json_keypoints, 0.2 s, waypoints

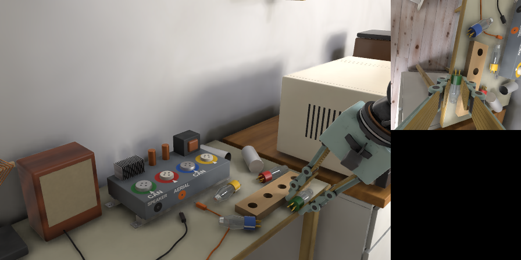R 653 267 26, 54 -1 -84, 84 5 54, 25. Base. Camera 319 905 469, 67 -64 -38, -69 -72 -1
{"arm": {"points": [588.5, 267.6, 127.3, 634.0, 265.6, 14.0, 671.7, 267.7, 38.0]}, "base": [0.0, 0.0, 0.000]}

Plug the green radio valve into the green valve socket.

{"arm": {"points": [589.5, 268.3, 143.3, 638.1, 266.4, 32.0, 670.0, 268.4, 52.3]}, "base": [0.0, 0.3, 0.000]}
